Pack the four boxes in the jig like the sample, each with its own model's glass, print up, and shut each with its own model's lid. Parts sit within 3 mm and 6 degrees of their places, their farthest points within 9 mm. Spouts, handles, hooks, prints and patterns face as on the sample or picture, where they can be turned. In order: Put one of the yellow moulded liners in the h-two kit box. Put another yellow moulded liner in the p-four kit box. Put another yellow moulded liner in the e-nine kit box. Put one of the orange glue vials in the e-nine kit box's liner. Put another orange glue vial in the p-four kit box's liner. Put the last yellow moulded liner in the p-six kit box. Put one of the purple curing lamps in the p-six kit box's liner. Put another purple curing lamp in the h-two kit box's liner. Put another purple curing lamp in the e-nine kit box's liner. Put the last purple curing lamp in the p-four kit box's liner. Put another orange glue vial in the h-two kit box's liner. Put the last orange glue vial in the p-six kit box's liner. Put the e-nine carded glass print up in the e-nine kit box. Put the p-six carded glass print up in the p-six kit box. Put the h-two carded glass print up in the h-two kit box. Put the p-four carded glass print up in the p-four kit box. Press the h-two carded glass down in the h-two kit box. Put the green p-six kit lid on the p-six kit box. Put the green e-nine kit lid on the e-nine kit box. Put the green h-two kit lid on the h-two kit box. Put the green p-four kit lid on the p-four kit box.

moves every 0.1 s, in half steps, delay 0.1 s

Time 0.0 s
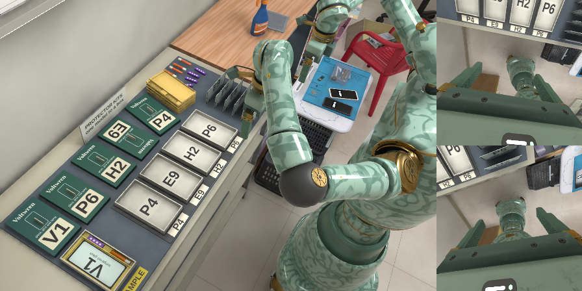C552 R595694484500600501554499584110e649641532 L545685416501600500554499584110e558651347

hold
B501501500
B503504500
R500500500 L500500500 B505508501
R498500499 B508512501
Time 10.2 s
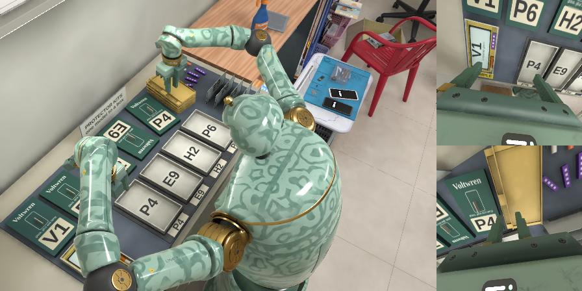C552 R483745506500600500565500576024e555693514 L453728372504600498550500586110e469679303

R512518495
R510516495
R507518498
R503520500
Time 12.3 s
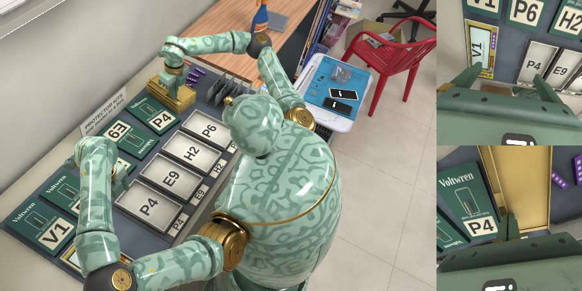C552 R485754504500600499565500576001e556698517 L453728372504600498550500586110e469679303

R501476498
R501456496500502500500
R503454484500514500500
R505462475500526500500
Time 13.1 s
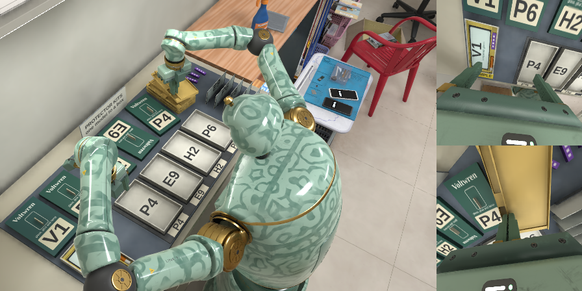C552 R486744499500600500581500559001e556693515 L453728372504600498550500586110e469679303

R504498480500536500500
R505498478500538500500
R505498475500538500500
R507498477500538500500
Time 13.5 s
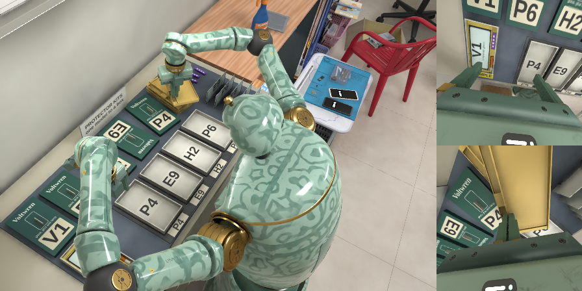C552 R487743495500600500594500533001e556693515 L453728372504600498550500586110e469679303

R507498477500538500500
R505498478500538500500
R504498477500538500500
R504500477500538500500
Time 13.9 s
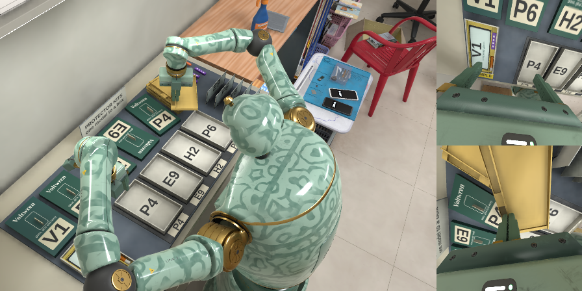C552 R488743490500600500600500505001e555694515 L453728372504600498550500586110e469679303

R505500475499536502500
R506498474499536502500
R506498474498538499500
R506498474498538499500
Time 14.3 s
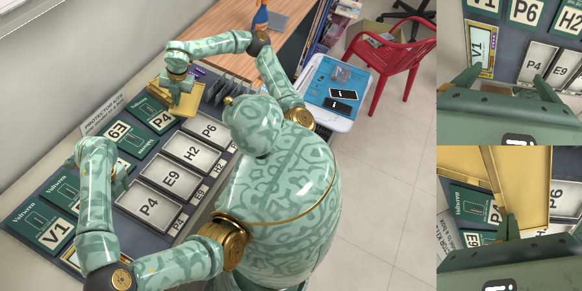C552 R489743484499600500597501476001e554694515 L453728372504600498550500586110e469679303

R506500474500538500500
R507500477500538500500
R505500478500538500500
R505502478500538500500
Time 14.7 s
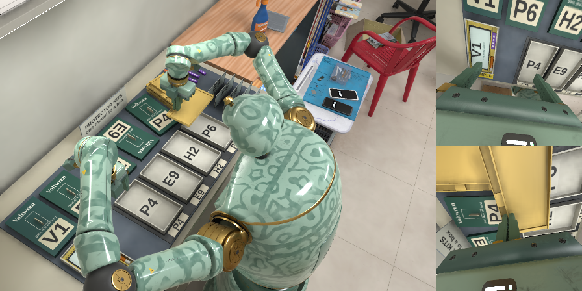C552 R490743479500600500586500449001e553695514 L453728372504600498550500586110e469679303

R505504475500538500500
R505506473500538500500
R508510472500538500500
R508514472500536500500
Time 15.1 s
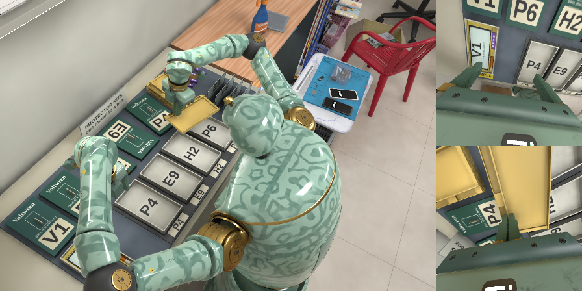C552 R491744474500600500568500426001e551697514 L453728372504600498550500586110e469679303

R506516471498534499500
R506516471498534499500
R506514474500536500500
R505512478500538500500
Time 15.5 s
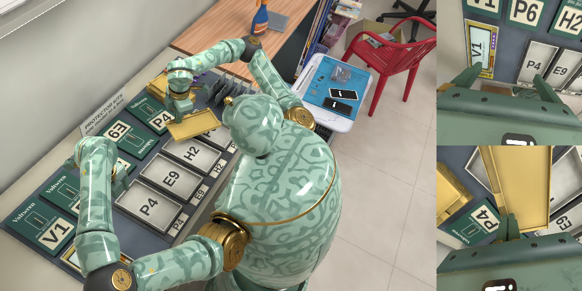C552 R492748468500600500545500411001e548700513 L453728372504600498550500586110e469679303

R504510480500538500500
R504512480500538500500
R505512478500538500500
R507512477500538500500
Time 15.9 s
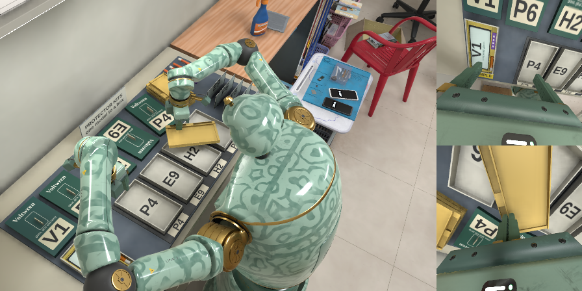C552 R493751463500600500518500402001e545703512 L453728372504600498550500586110e469679303

R507512477500538500500
R507514477500538500500
R505514475500538500500
R505514475497538500500
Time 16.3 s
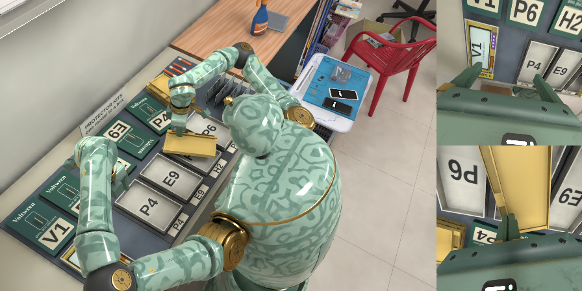C552 R494754458500600501488501401001e542706511 L453728372504600498550500586110e469679303

R505514475497538500500
R505514475500536500500
R505510478500530500500
R504506485500522500500
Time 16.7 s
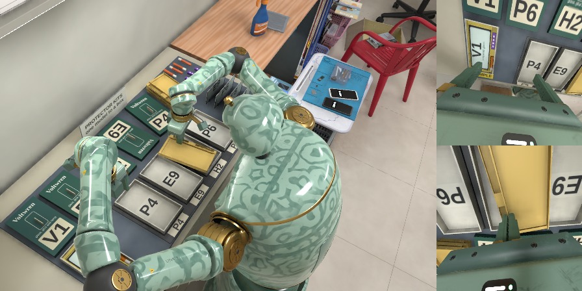C552 R495757453500600500461500408001e539710509 L453728372504600498550500586110e469679303

R504504493500512500500
R501502498500504500500
hold
hold
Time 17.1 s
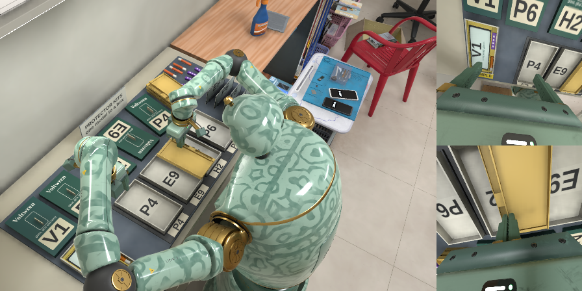C552 R495759451500600500451500413001e537712509 L453728372504600498550500586110e469679303

R501498498
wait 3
R511486512
R519478524
R524486528
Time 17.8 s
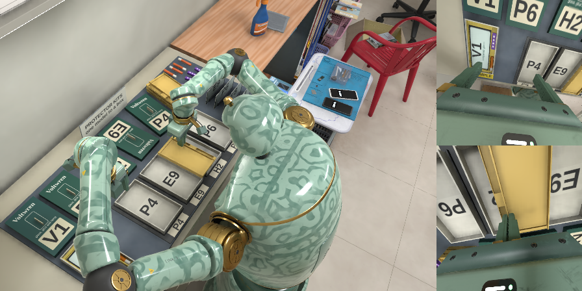C552 R496757452500600500451500413001e539711509 L453728372504600498550499586110e469679303

R522498526
R513502516
R506500505
hold
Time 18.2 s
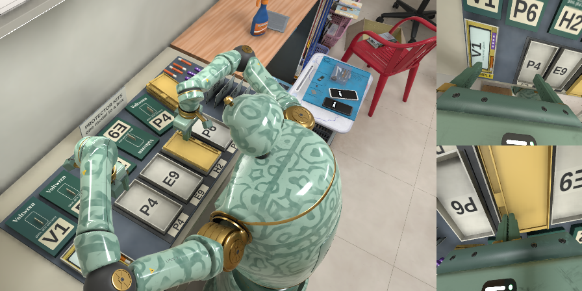C552 R500756457500600500451500413001e544710513 L453728372504600498550500586110e469679303

hold
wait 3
R500500503503500500500
R499498507506500500500
R498498512507500498500
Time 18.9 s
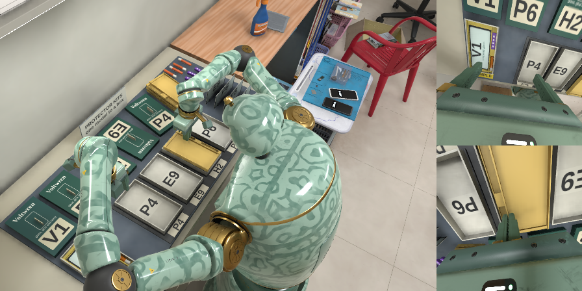C552 R500756457500600501451501413001e544710513 L453728372504600498550500586110e469679303

R497498513508500499500
R498498512508502499500
R499502507
R500506503502500501500
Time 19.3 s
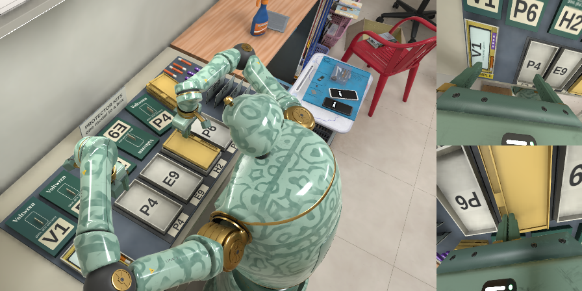C552 R499756460501600507450507414001e544708512 L453728372504600498550500586110e469679303

R501508498
R504504493
R505502491
R502506494496500499500
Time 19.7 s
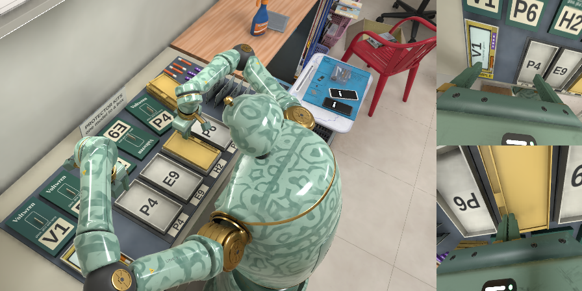C552 R499758459500600507450507413001e543708512 L453728372504600498550500586110e469679303

R501508498492500501500
R502510501492500501500
R502510501494500500500
R500508503
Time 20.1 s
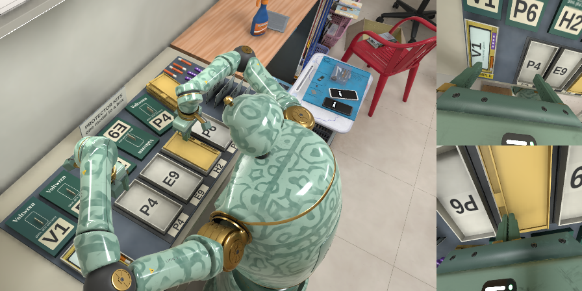C552 R499760459501600502450502413001e545711514 L453728372504600498550500586110e469679303

R500508503
R500510500
R500510500
R500510500
